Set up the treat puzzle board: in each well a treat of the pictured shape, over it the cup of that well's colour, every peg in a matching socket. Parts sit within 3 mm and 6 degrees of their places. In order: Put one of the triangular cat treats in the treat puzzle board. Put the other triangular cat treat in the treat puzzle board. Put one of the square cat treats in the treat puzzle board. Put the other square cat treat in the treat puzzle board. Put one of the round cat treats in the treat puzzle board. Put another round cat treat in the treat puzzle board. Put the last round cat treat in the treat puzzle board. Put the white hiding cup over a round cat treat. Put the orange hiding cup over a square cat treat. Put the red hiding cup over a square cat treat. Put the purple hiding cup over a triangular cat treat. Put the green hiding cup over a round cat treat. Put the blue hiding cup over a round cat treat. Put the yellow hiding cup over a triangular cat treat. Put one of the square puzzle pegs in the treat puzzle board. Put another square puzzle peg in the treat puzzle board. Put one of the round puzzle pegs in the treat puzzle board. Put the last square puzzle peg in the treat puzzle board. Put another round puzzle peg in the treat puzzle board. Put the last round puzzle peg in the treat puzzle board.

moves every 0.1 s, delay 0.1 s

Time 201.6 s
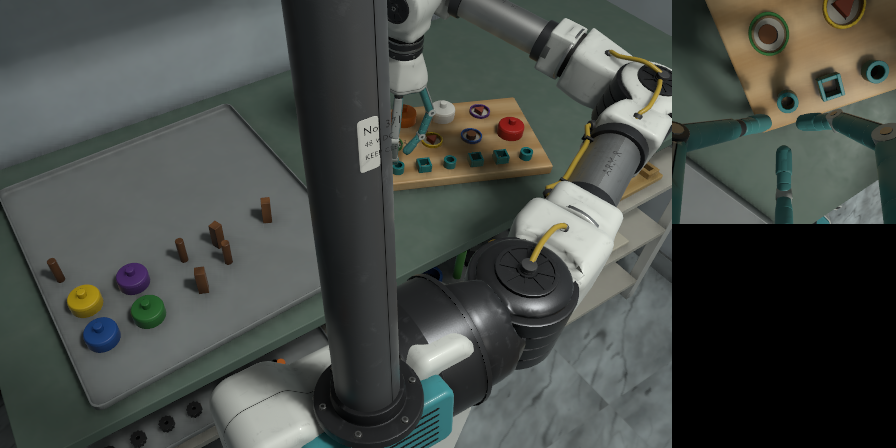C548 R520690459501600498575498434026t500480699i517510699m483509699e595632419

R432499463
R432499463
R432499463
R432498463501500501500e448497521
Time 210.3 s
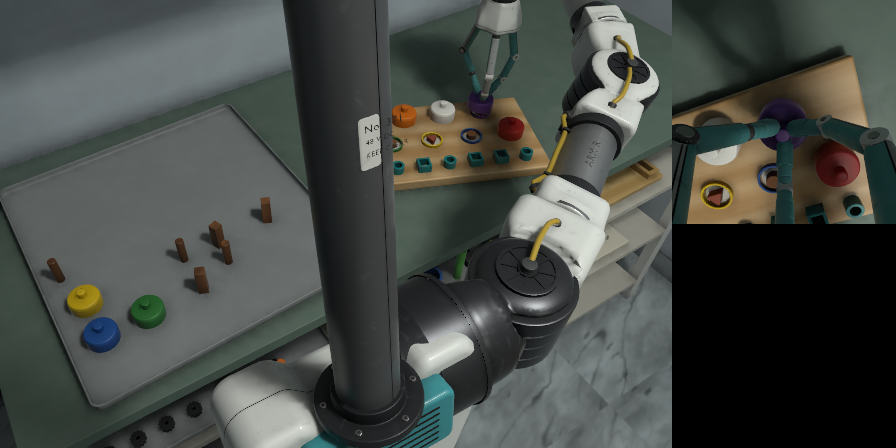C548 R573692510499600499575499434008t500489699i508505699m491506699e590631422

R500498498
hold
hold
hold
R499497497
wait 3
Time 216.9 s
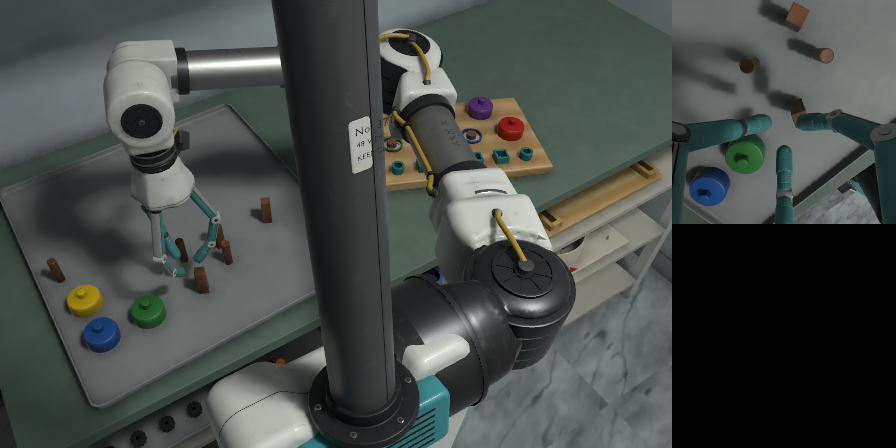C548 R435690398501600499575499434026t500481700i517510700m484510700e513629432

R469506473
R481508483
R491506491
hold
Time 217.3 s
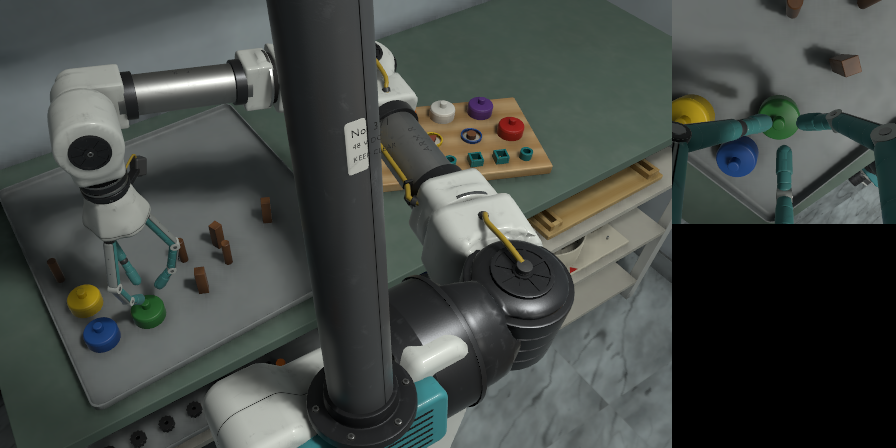C548 R425692390500600500575500434026t500481700i517510700m484510700e504630428

hold
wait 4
R499500499
hold
hold
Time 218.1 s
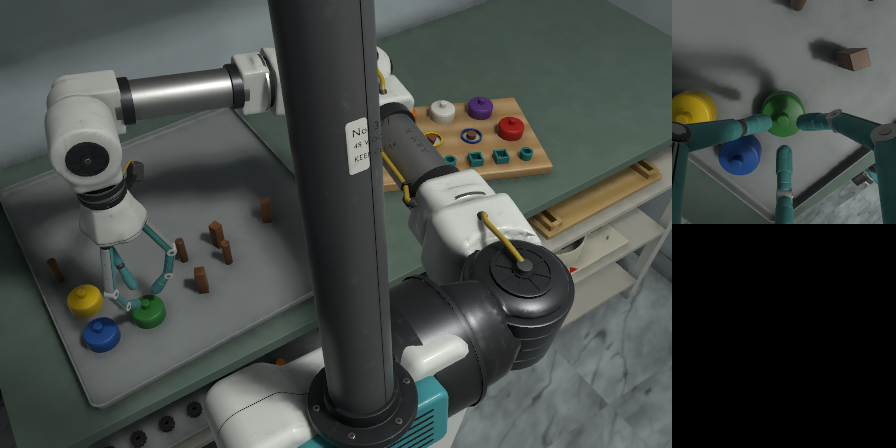C548 R425693389500600500575500434026t500481700i517510700m484510700e504630428

hold
R499505499
R499511500
R499516500e501506501
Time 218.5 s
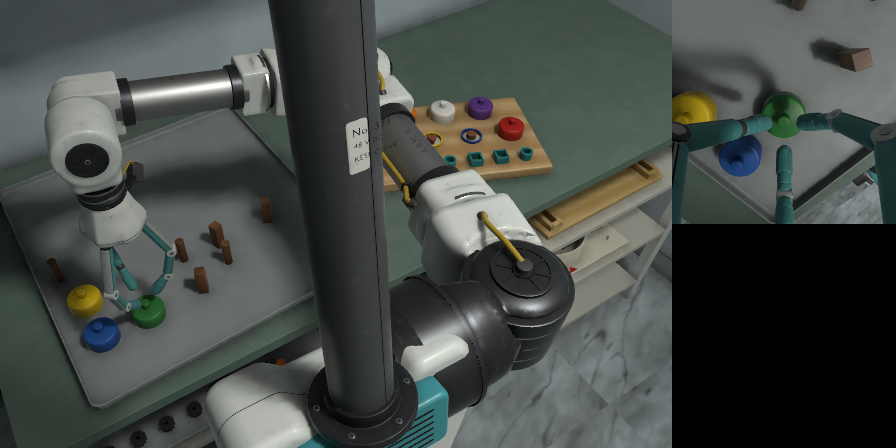C548 R424695390500600500575500434026t500481700i517510700m484510700e504631428

R500516500
R500514499
R500510499t500503500i497498500m502498500
R500507499t500506500i495497500m504497500
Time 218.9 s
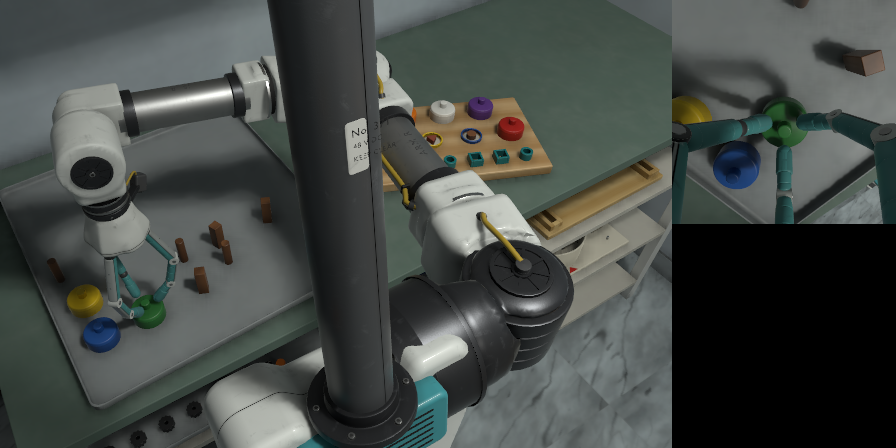C548 R424699390500600500575500434025t500481700i517510700m484510700e504632429

R500504499m504497500
Rt500506500i495497500m505498500
Rt500506500i495497500m505498500
Rt500506500i495497500m504498500
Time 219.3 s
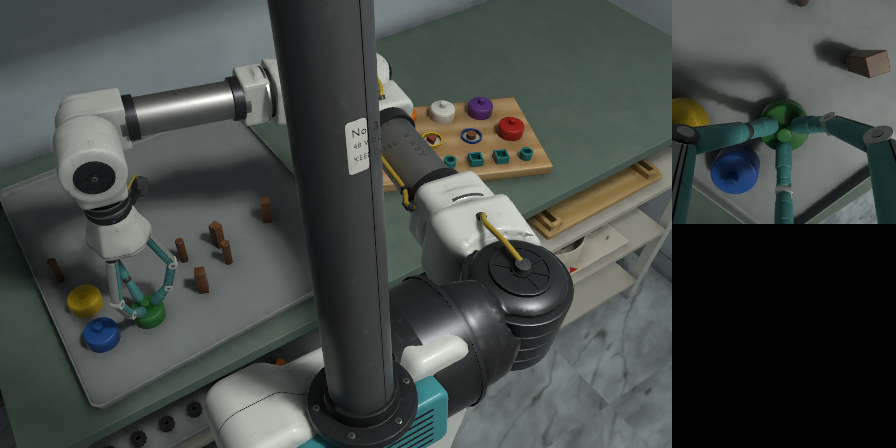C548 R424701390500600500575500434012t500488700i511506700m489507700e504633429

Rt500501500i495497500m501500500
Rt500504498i496497498m504498498
Rt500508497i491495496m509494496
R499499498t500513495i487492494m514492494
R500493498t500512496
R501485500t500511496
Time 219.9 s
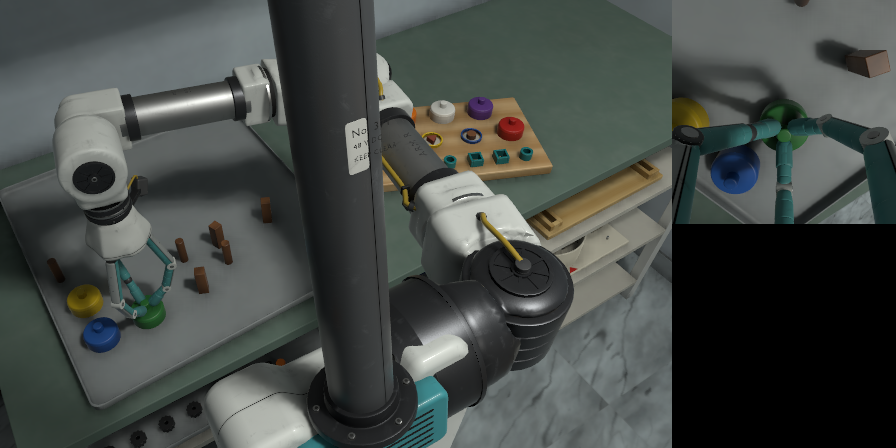C548 R424700390500600500575500434008t500490699i509506699m490506699e504633429

R506471505m513491495
R513460511
R524456522
R536459532
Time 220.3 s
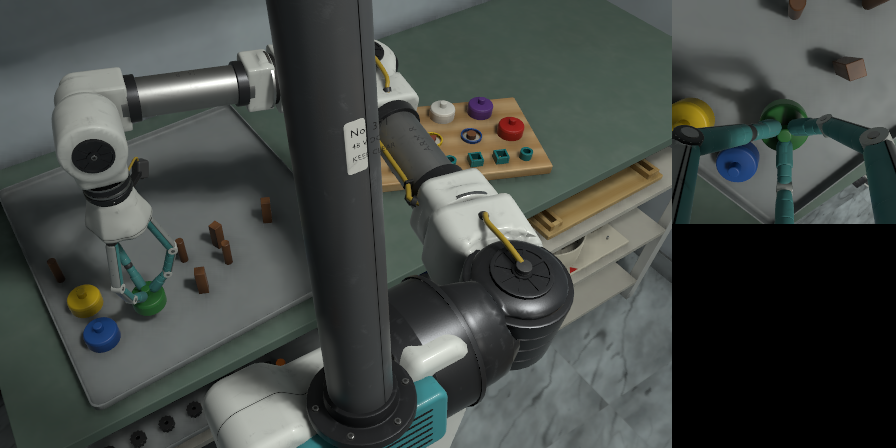C548 R428690393499600500575500434008t500491699i509506699m490506699e508627430

R544470540500500499500
R550481545
R552490547
R553495549
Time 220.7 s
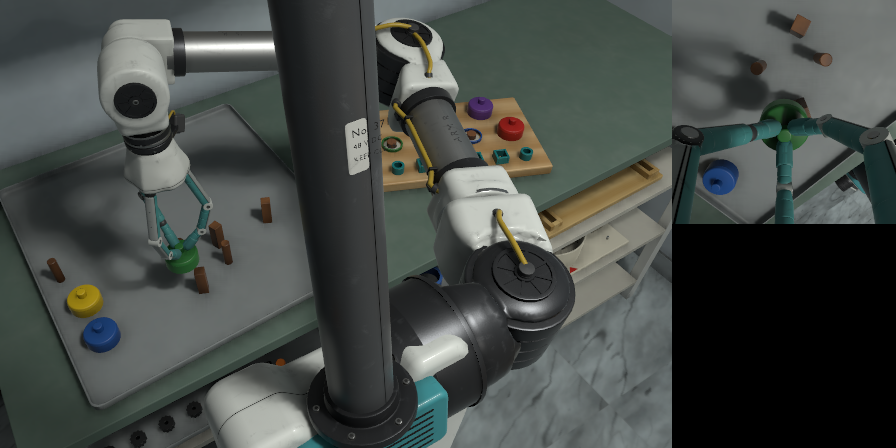C548 R443682407500600500575500434008t500491699i509506699m490506700e526625434

R554497549
R554499549
R554499549
R553499549
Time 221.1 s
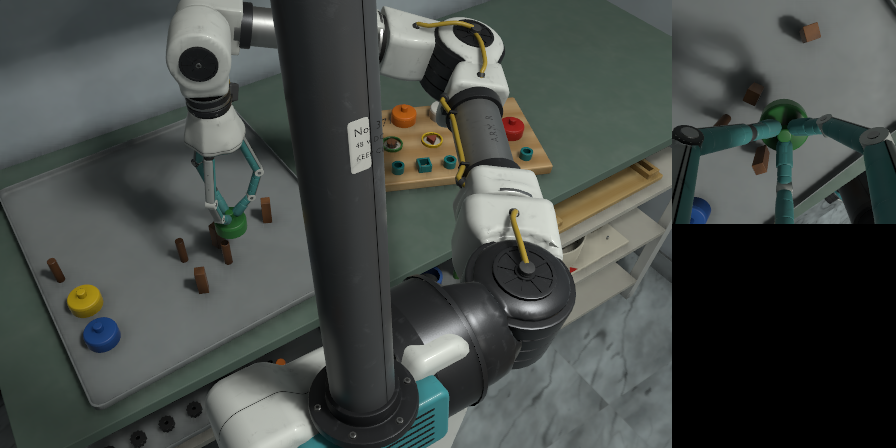C548 R460682423500600500575500434008t500491699i509506699m490506700e546627435

R553499549
R553499549e554502491
R554499549
R554498549
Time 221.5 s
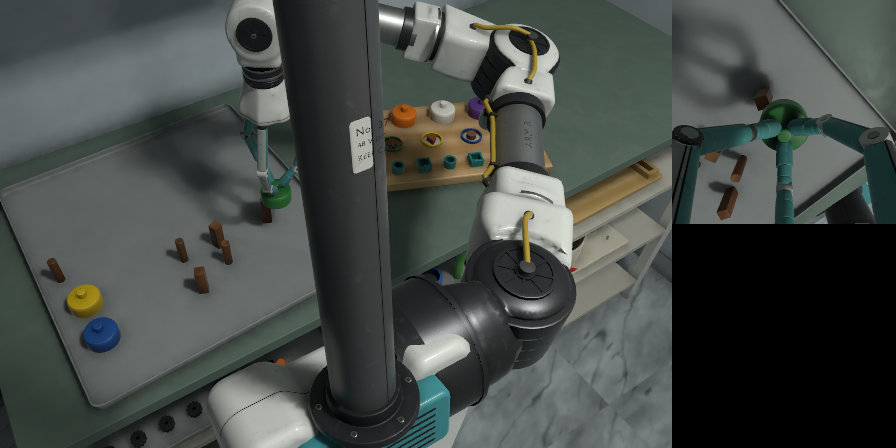C548 R475682437500600500575500434008t500491699i509506699m490506700e560628434

R554498549
R554499549
R554499549
R554499548
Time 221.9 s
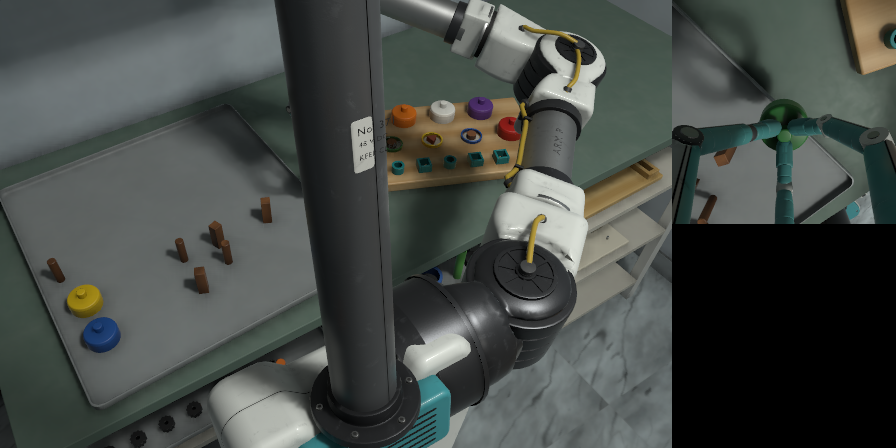C548 R495682456500600499575500434008t500491699i509506699m490506700e577629429

R553500548
R553503549e525501488
R552508548e520501490
R551512546
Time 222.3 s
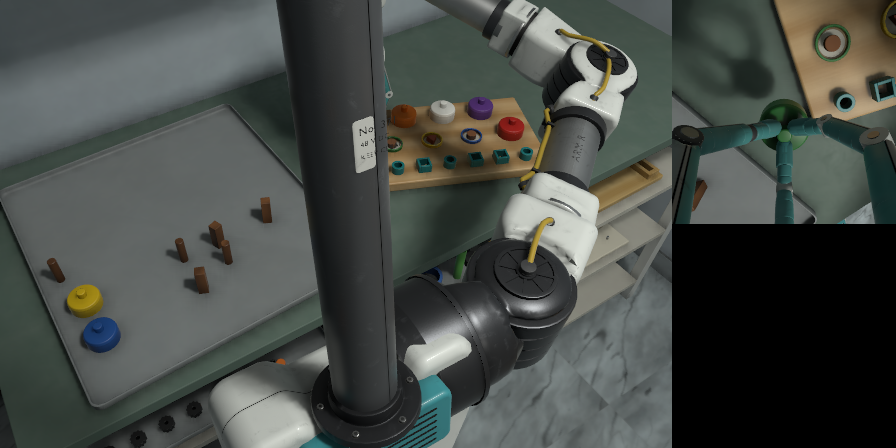C548 R512683472500600499575499434008t500491699i509506699m490506700e586630425

R544517539
R535520531
R523520520
R512516510
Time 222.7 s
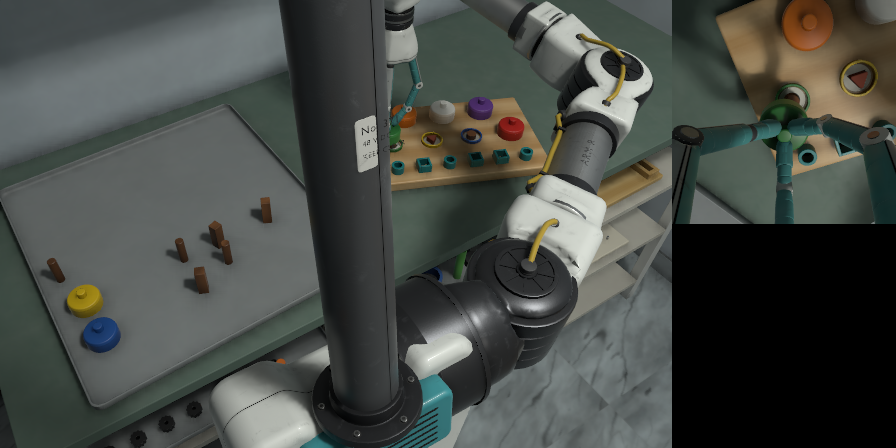C548 R525690483500600499575499434008t500491699i509506699m490506700e589631423

R505510503
R501504500
hold
Rt500510497i487493495
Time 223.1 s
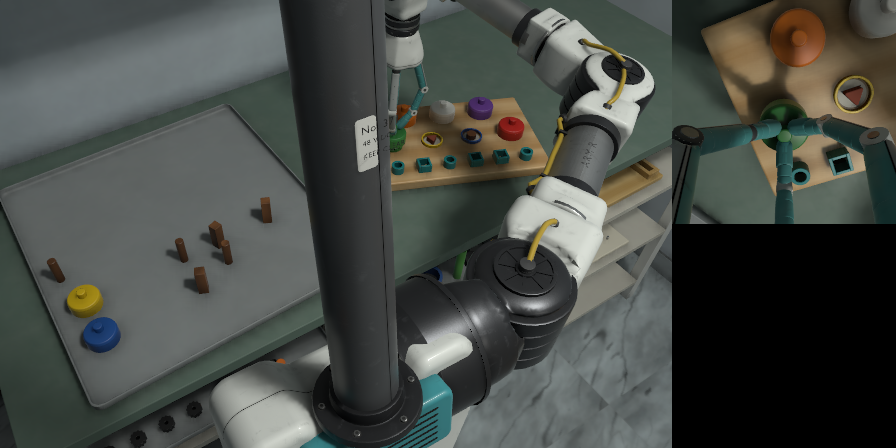C548 R526693484500600500575500434008t500491699i509506699m490506700e590632423

hold
hold
R500500499499500500500
R499501500498500500500
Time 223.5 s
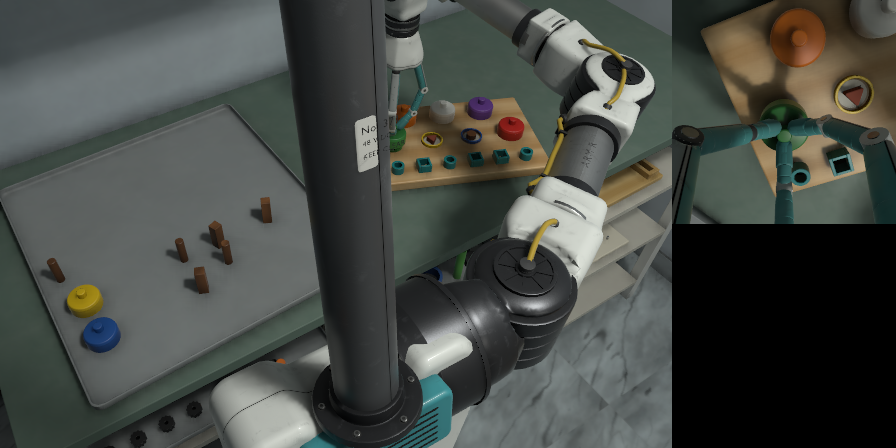C548 R526693484500600500575500434008t500490700i509506699m490506700e590632423

R499503501497500499500
R499505500
R499506499
R499506499500500500500
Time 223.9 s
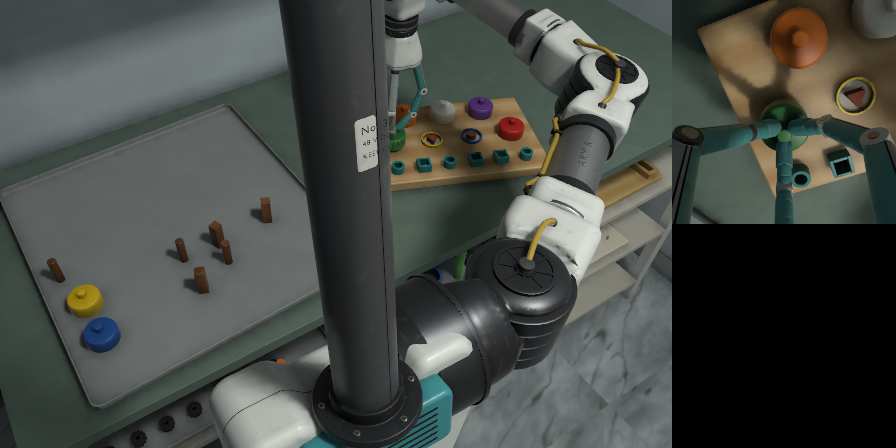C548 R526694485501600497575497434008t500490700i509506699m490506700e588633424

R500505499t500505499i494496498m507496498
Rt500499500i500500501m500500501
Ri501501500m499500500
Rt500498500i501501500m499500500
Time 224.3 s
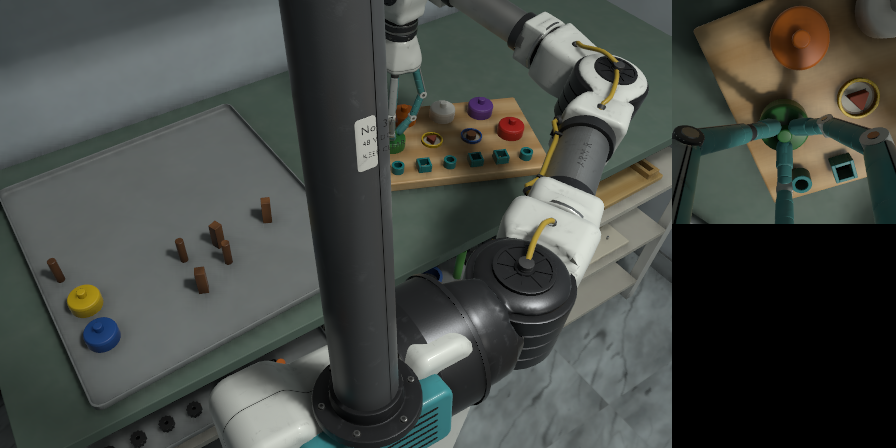C548 R526696485501600497575497434012t500489700i510507700m488507700e588633424

Rt500498500i502501499m498501499
Rt500497500i503501500
R499499498t500493500i505502500m495503500
Rt500493500m497501500
Rt500494500m499500500
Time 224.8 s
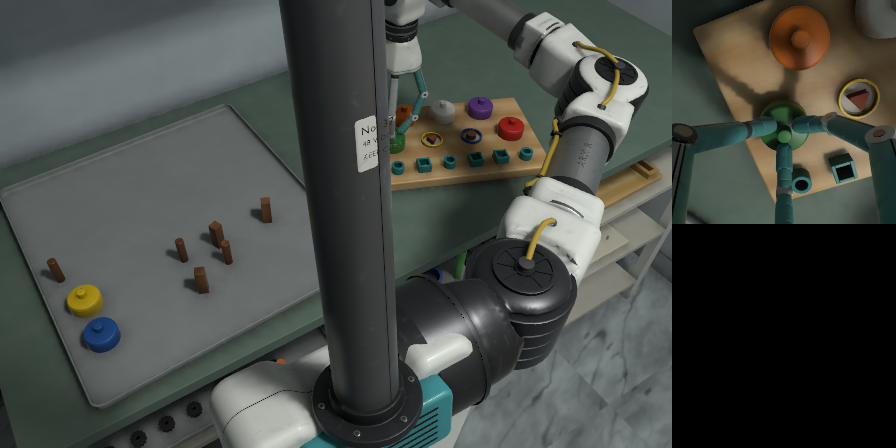C548 R526696485501600497575497434022t500482700i514508700m484509700e588634424

Rt500499500
Rt500502500
hold
hold
hold
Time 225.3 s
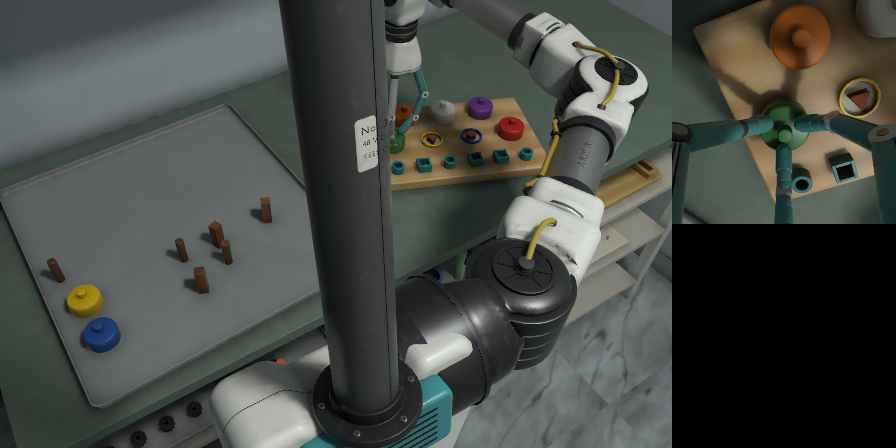C548 R526696485501600497575497434022t500483700i515509700m485509700e588634424

R499492498
R497486496t500498500i502501500m498501500
R486482486
R472482474
R460486463
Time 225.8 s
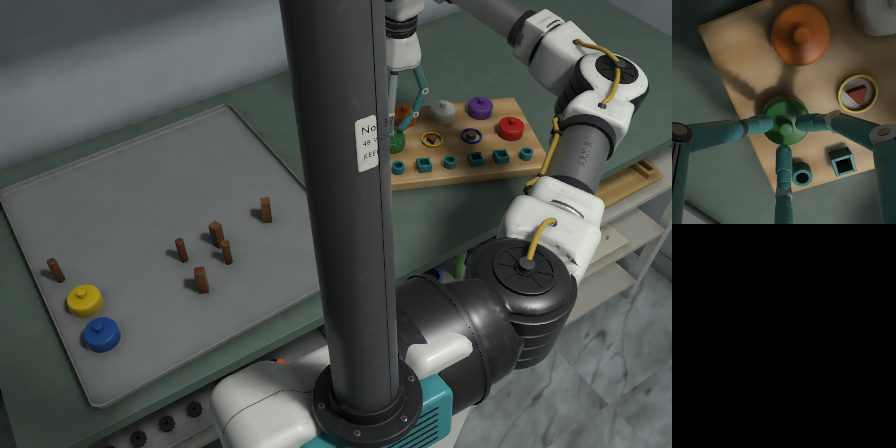C548 R524693483501600497575498434025t500481700i517510700m483509700e588632424

R452490456
R448494452e484498508
R446497449500500500500
R446498449
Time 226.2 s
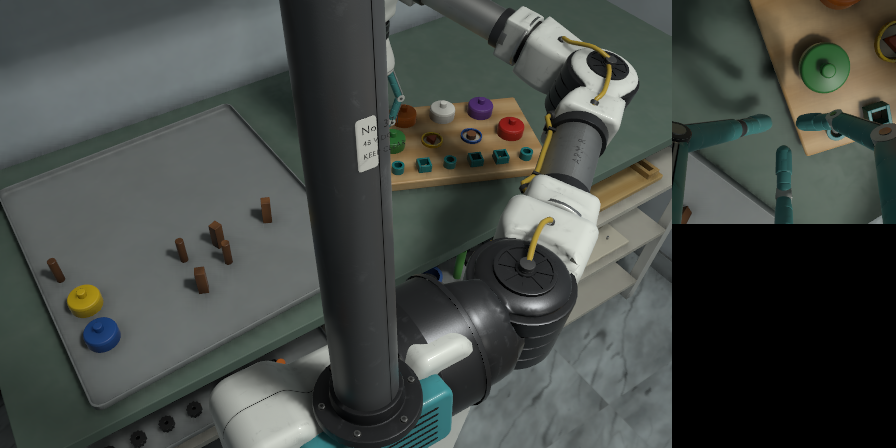C548 R511690471501600498575498434026t500481700i517510700m483510700e584632426

R446498449
R446498449500500501500
R446498449
R446499449
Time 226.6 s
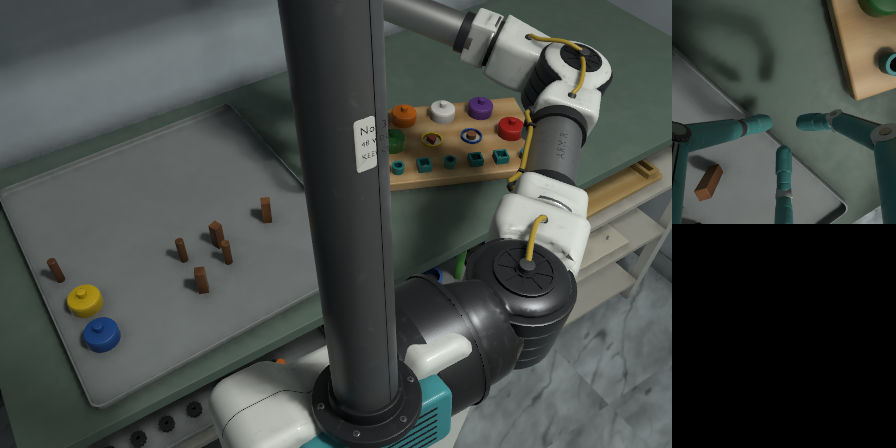C548 R494690456501600498575498434026t500481700i517510700m483510700e576632429

R447499449e459498511
R447499449500500500500
R447499449
R446499449
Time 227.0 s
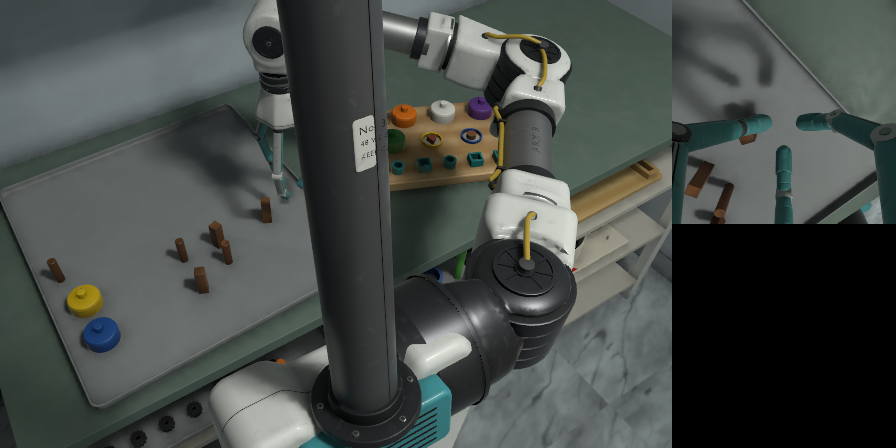C548 R476690440501600498575498434026t500481700i517510700m483510700e563631433

R446499450
R446499450
R446498449
R446499449501500501500
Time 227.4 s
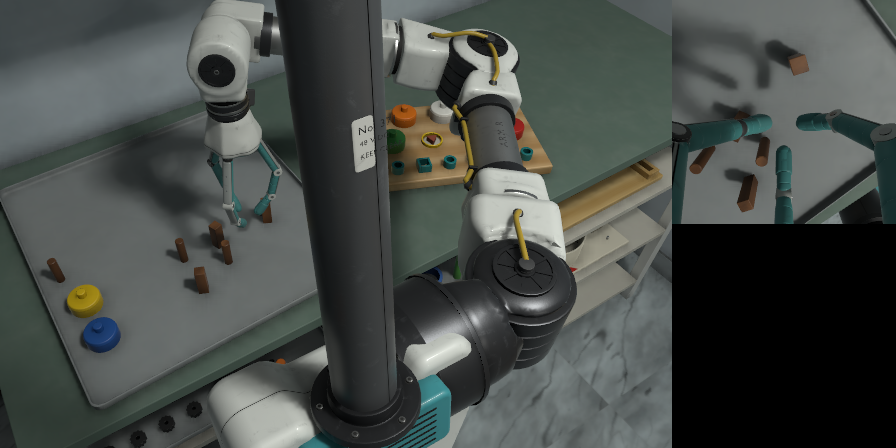C548 R459690424501600499575498434026t500481700i517510700m483510700e545631436

R446499449
R446499449e439495491
R446499449
R446499450
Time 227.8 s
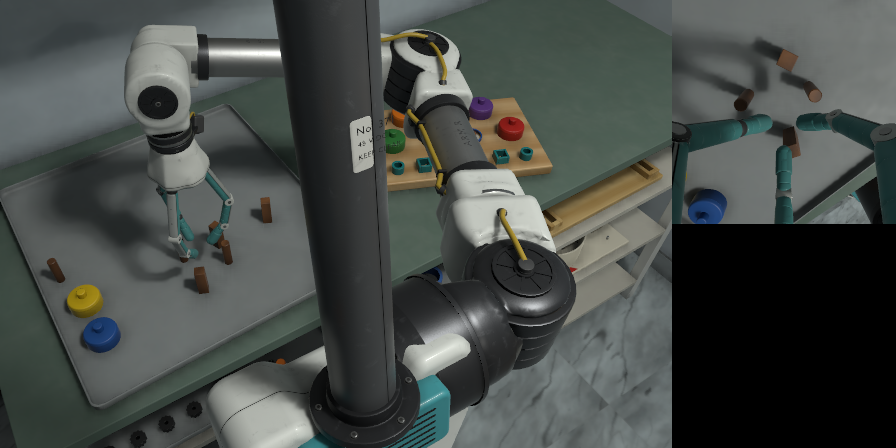C548 R439690407501600499575499434026t500481700i517510700m483510700e519629433

R446500450
R447501450
R449502451
R455503456
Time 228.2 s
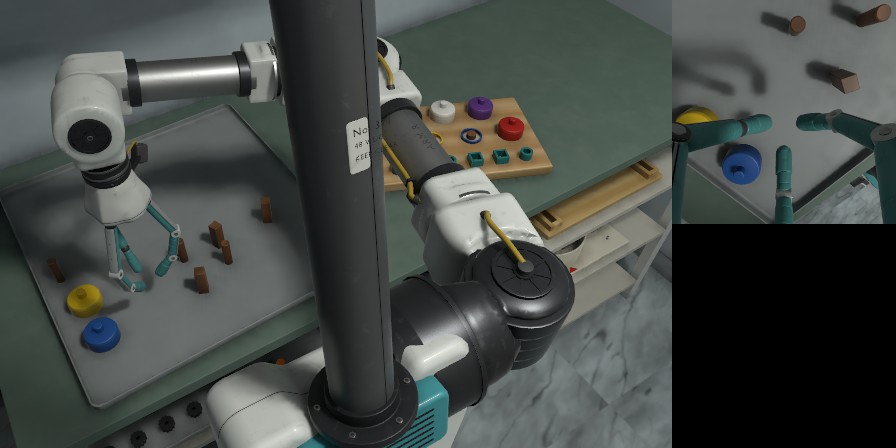C548 R422690391501600499575499434026t500481700i517510700m483510700e499628426

R462505463501500501500
R473506474
R483507484
R492506492
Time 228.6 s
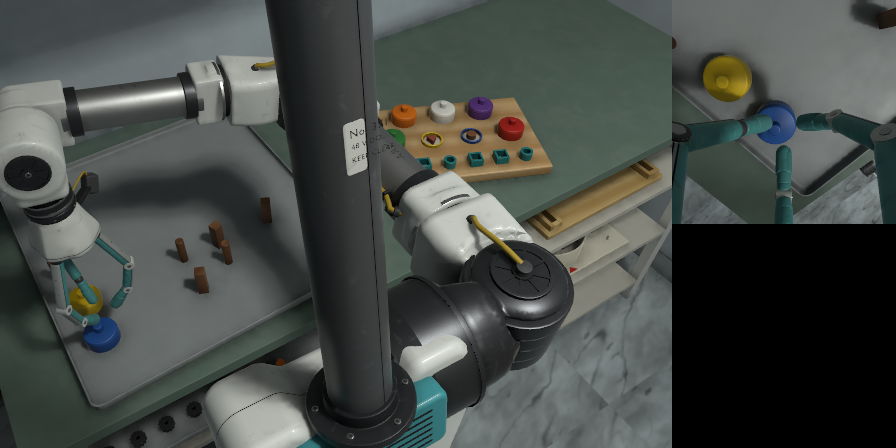C548 R410692380501600500575500434026t500481700i517510700m483510700e488628420

hold
hold
hold
hold
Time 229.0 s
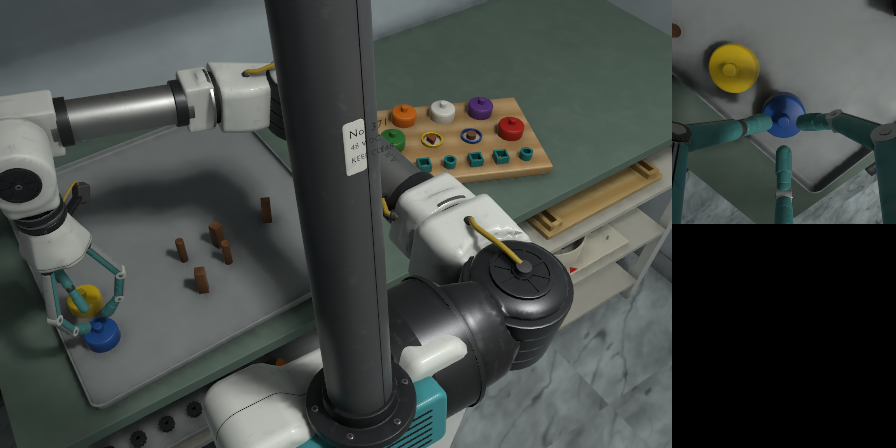C548 R409693379500600500575500434026t500481700i517510700m483510700e488629419

R500505499
R499510499
R499515499
R499517498
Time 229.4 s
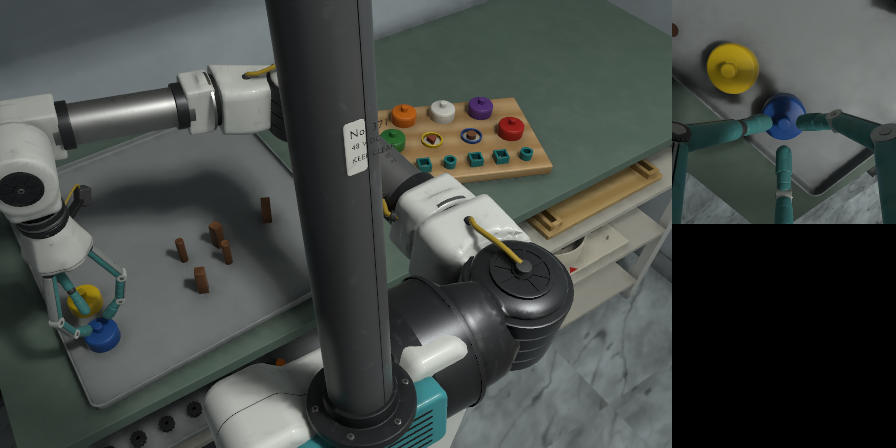C548 R409696379500600500575500434026t500481700i517510700m483510700e488630420

R500514498
R500510498t500503500i497498500m503498500
R500506499t500506500i495497500m505497500
R500504499m505497500
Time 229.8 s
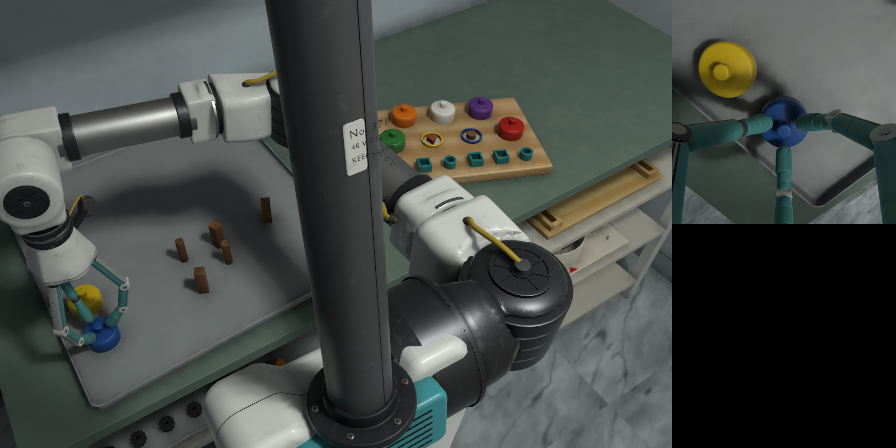C548 R409700379500600500575500434020t500484700i514508700m485508700e488632420

Rt500506500i495497500m505497500
Rt500506500i495497500m505497500
Rt500506500i495497500m505497500
Rt500502499i498499499m502499499
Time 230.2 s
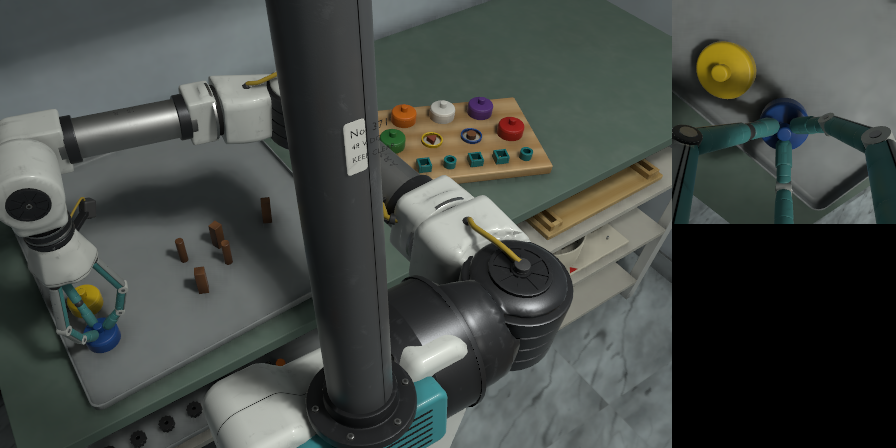C548 R409700379500600500575500434010t500489701i510506701m490506701e488633420

Rt500506497i493496497m507496497
Rt500510496i488493495m512493495
Rt500511496i487492494m513492494
hold
R500496499
R500489499
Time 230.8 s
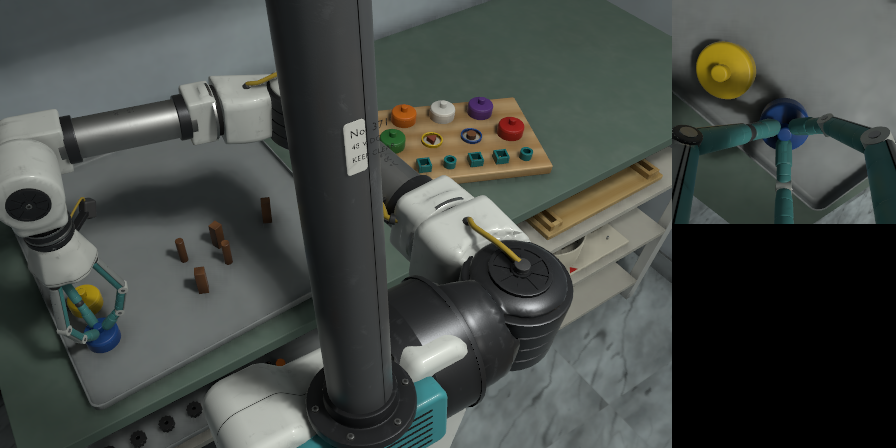C548 R409701379500600500575500434008t500490699i510506699m491505699e488633420

R505478503
R514466509
R527460519
R539460527
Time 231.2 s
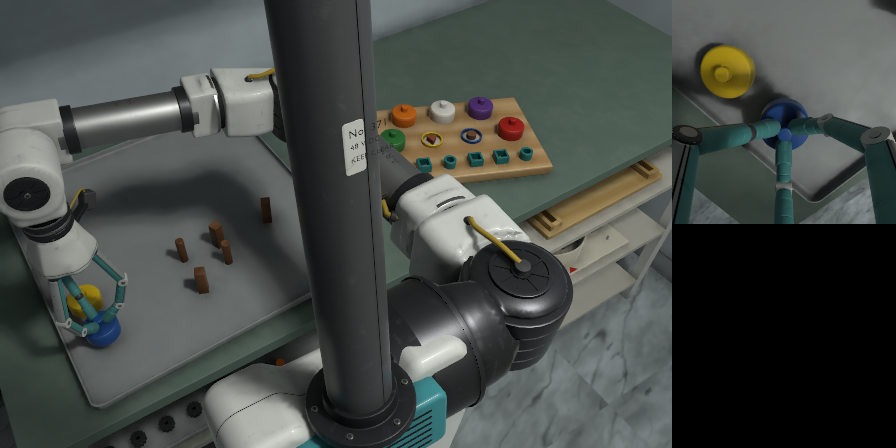C548 R411694381500600500575500434008t500490699i510506699m491505699e491628422

R549466534
R555474538
R559483540
R560490541
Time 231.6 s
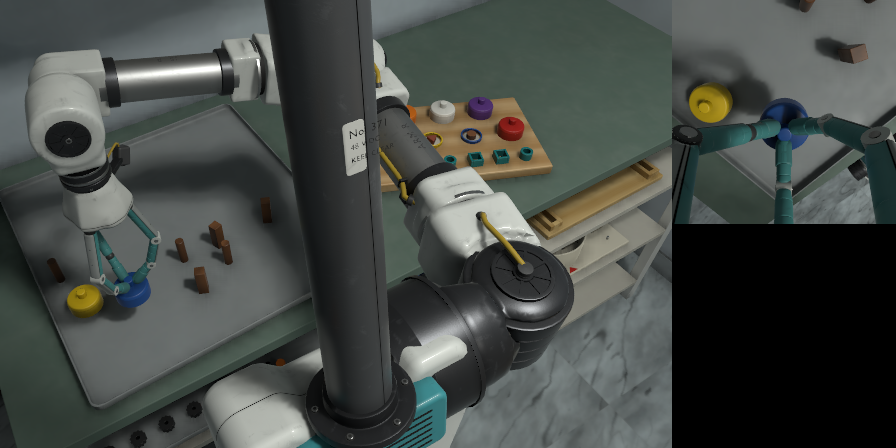C548 R426683392499600500575501434008t500490699i510506699m491505699e509625430

R561495542
R561498542
R561499542
R561499542
